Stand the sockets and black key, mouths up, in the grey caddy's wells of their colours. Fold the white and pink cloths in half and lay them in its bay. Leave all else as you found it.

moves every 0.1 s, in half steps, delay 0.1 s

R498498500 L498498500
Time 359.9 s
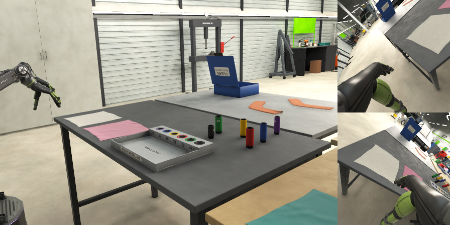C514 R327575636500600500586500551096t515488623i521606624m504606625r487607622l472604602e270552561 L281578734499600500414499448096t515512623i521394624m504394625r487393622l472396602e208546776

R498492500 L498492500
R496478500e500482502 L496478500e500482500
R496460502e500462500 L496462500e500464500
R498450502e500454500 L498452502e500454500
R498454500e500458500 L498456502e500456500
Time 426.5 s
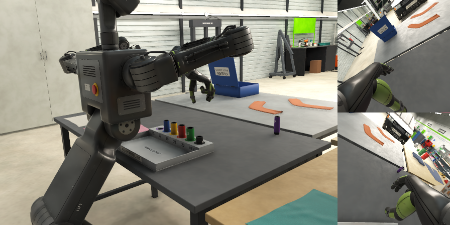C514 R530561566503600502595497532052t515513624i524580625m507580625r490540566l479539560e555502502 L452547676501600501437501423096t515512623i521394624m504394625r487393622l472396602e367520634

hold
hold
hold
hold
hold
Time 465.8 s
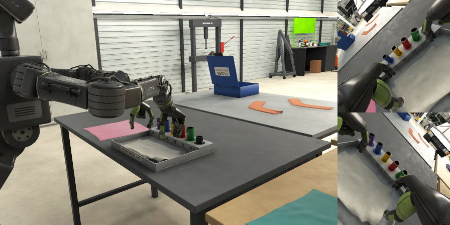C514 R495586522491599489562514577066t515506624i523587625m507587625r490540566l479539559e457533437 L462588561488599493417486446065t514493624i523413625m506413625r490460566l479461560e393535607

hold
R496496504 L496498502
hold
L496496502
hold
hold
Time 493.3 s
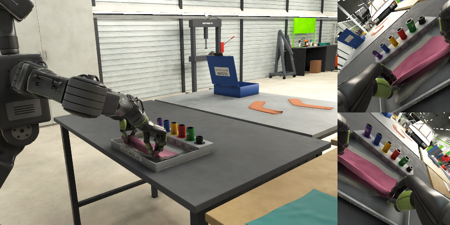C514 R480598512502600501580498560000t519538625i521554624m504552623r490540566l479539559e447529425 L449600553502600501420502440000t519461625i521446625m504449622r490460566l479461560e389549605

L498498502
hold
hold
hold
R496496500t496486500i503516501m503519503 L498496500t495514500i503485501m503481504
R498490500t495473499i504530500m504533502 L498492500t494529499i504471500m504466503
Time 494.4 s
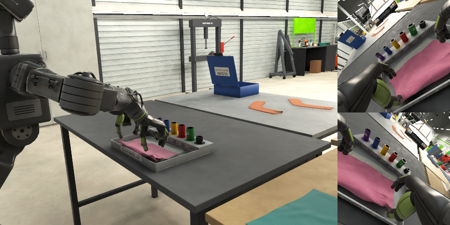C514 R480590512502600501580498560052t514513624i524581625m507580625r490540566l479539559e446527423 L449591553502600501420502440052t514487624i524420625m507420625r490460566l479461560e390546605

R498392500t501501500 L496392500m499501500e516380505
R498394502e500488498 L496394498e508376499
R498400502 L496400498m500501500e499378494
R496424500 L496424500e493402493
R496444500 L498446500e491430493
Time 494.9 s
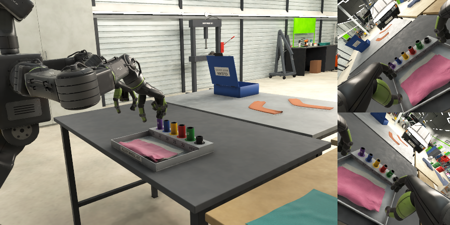C514 R480562512502600501580498560049t515515624i524578626m506579625r490540566l479539559e445523422 L449564553502600501420502440048t515485624i523422626m506421625r490460566l479461560e393515607

R498472502 L498472502e495466494
hold
hold
R498498500
hold
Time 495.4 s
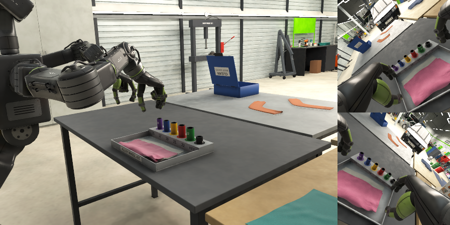C514 R480555512501600501580498560049t515515624i524578626m506579625r490540566l479539559e446522423 L449556553502600501420502440048t515485624i523422626m507422625r490460566l479461560e392505606

hold
hold
hold
hold
hold
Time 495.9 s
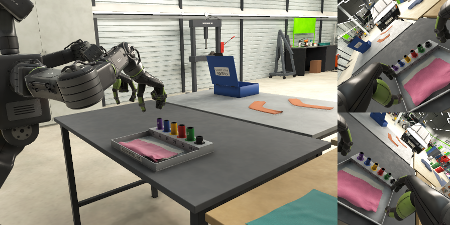C514 R480555512502600501580498560049t515515624i524578626m506579625r490540566l479539559e446522423 L449556553502600501420502440048t515485624i523422626m507422625r490460566l479461560e392505606

hold
hold
hold
hold
hold
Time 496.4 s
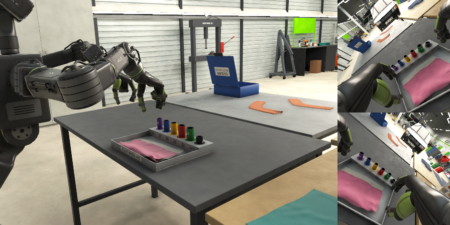C514 R480555512501600501580498560049t515515624i524578626m506579625r490540566l479539559e446522423 L449556553502600501420502440048t515485624i523422626m507422625r490460566l479461560e392505606

done
